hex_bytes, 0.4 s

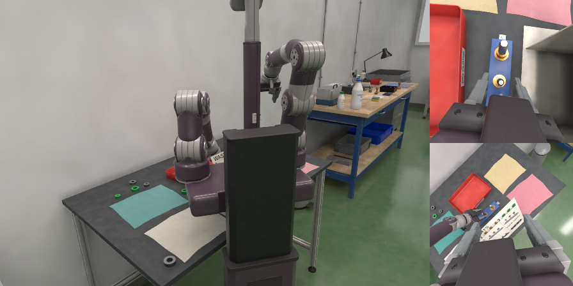R 212 294 1360, -11 84 53, 98 1 20, 94. L 27 669 1424, 39 86 34, 66 0 -75, 53. Base. Camera 761, -1 34 94, 100 4 0

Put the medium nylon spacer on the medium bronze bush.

800800800800800800000881800728800800800706800800800
